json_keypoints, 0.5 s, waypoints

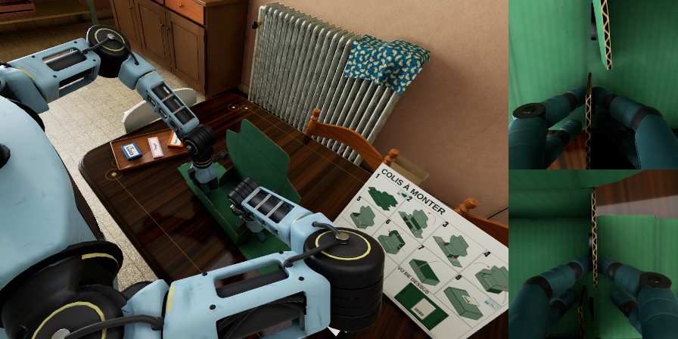R 474 -118 39, 34 -2 -94, -5 -100 0, 0, tips 19 -5 131, 19 8 131, -19 25 130, -19 -24 131. L 441 106 25, 8 0 -100, -6 -100 0, 0, tips 18 3 130, 19 -9 131, -19 -19 131, -19 17 132. Base. Camera 125 -350 715, 53 44 -72, 73 -67 13
{"right": {"points": [433.5, -115.1, 152.4, 474.7, -107.5, 39.5, 473.6, -127.5, 39.5], "thumb": [19.3, -4.5, 130.6], "index": [18.6, 7.8, 130.8], "middle": [-18.6, 25.1, 130.3], "ring": [-18.6, -23.5, 131.2]}, "left": {"points": [432.1, 105.9, 144.2, 440.9, 95.6, 24.5, 442.0, 115.5, 24.6], "thumb": [18.0, 3.1, 130.3], "index": [18.6, -9.2, 130.8], "middle": [-18.6, -18.8, 130.9], "ring": [-18.6, 17.2, 131.7]}, "base": [0.0, 0.0, 0.000]}

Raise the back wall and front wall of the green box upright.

{"right": {"points": [435.2, -115.2, 151.0, 475.1, -107.9, 37.6, 474.0, -127.9, 37.7], "thumb": [18.6, 18.7, 115.7], "index": [18.6, -27.6, 104.9], "middle": [-18.6, 25.4, 130.3], "ring": [-18.6, -23.9, 131.3]}, "left": {"points": [441.1, 105.8, 138.8, 441.8, 95.9, 18.7, 443.0, 116.1, 18.8], "thumb": [18.5, -18.1, 118.0], "index": [18.6, 25.5, 105.9], "middle": [-18.6, -19.3, 130.3], "ring": [-18.6, 17.4, 131.8]}, "base": [0.1, -0.1, 0.000]}
